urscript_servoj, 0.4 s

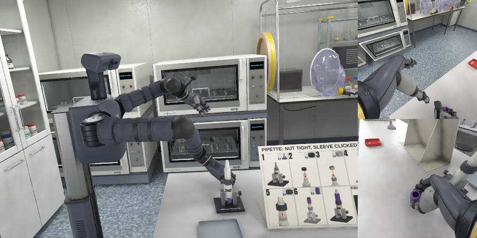R joints 92 17 -126 95 -139 73 -13, 612 -89 938, 41 27 -87, 55 -83 0, 24, tips 15 26 124, 23 66 125, 6 65 125, -10 43 56, -22 42 51. L joints 105 23 -84 111 61 -115 153, 544 71 1244, 49 -23 -84, -42 -91 0, 96, tips 15 12 123, 21 -106 124, 4 -106 125, -13 -107 122, -28 -104 102. Torso joints 781. Base. Camera 326 -1211 1554, 6 97 -25, 99 -9 -8
servoj([1.6054, 0.2913, -2.2013, 1.6560, -2.4214, 1.2749, -0.2307]) # right
rq_move(190) # right
set_thumb([0.015, 0.026, 0.124]) # right
set_index([0.023, 0.066, 0.125]) # right
set_middle([0.006, 0.065, 0.125]) # right
set_ring([-0.010, 0.043, 0.056]) # right
set_little([-0.022, 0.042, 0.051]) # right
servoj([1.8288, 0.3938, -1.4714, 1.9328, 1.0646, -2.0112, 2.6733]) # left
rq_move(0) # left
set_thumb([0.015, 0.012, 0.123]) # left
set_index([0.021, -0.106, 0.124]) # left
set_middle([0.004, -0.106, 0.125]) # left
set_ring([-0.013, -0.107, 0.122]) # left
set_little([-0.028, -0.104, 0.102]) # left
set_torso([0.781])
set_base([0.000, 0.000, 0.0000])

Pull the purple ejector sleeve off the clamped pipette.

rq_move(177) # right
set_thumb([0.015, 0.023, 0.124]) # right
set_index([0.024, 0.070, 0.125]) # right
set_middle([0.006, 0.068, 0.125]) # right
set_ring([-0.010, 0.042, 0.056]) # right
set_base([0.000, 0.000, -0.0002])
